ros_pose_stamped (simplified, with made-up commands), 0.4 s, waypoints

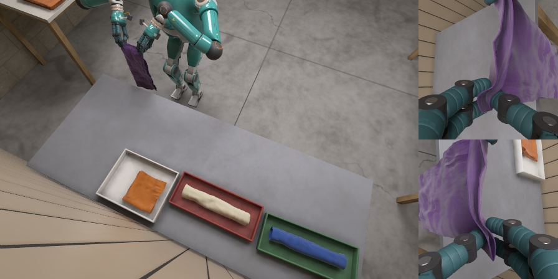R 514 -45 263, 64 37 -67, 72 0 69, 0, tips 0 -9 147, 12 6 148, -12 6 148. L 516 77 266, 64 -36 -68, -72 1 -69, 0, tips 0 7 147, 12 -5 148, -12 -5 148. Base. Camera 1178 762 1116, -38 -16 -91, -43 90 2
right_pose: {position: {x: 0.5137, y: -0.0451, z: 0.2628}, orientation: {x: 0.597, y: 0.693, z: 0.382, w: 0.136}}
right_gripper: {position: 0.0000}
right_thumb: {thumb_x: 0.0000, thumb_y: -0.0092, thumb_z: 0.1465}
right_index: {index_x: 0.0115, index_y: 0.0057, index_z: 0.1484}
right_middle: {middle_x: -0.0115, middle_y: 0.0055, middle_z: 0.1477}
left_pose: {position: {x: 0.5164, y: 0.0767, z: 0.2655}, orientation: {x: -0.595, y: 0.696, z: -0.376, w: 0.140}}
left_gripper: {position: 0.0000}
left_thumb: {thumb_x: 0.0000, thumb_y: 0.0072, thumb_z: 0.1465}
left_index: {index_x: 0.0115, index_y: -0.0053, index_z: 0.1478}
left_middle: {middle_x: -0.0115, middle_y: -0.0053, middle_z: 0.1476}
base: {forward: 0.0000, left: 0.0000, turn_left: 0.000}

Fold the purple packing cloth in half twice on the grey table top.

right_pose: {position: {x: 0.5465, y: -0.0444, z: 0.2654}, orientation: {x: 0.595, y: 0.691, z: 0.386, w: 0.139}}
right_thumb: {thumb_x: 0.0000, thumb_y: 0.0046, thumb_z: 0.1402}
right_index: {index_x: 0.0115, index_y: -0.0069, index_z: 0.1429}
right_middle: {middle_x: -0.0115, middle_y: -0.0047, middle_z: 0.1430}
left_pose: {position: {x: 0.5499, y: 0.0764, z: 0.2669}, orientation: {x: -0.594, y: 0.695, z: -0.380, w: 0.141}}
left_thumb: {thumb_x: 0.0000, thumb_y: -0.0072, thumb_z: 0.1399}
left_index: {index_x: 0.0115, index_y: 0.0059, index_z: 0.1429}
left_middle: {middle_x: -0.0115, middle_y: 0.0056, middle_z: 0.1429}
base: {forward: 0.0002, left: 0.0000, turn_left: 0.000}
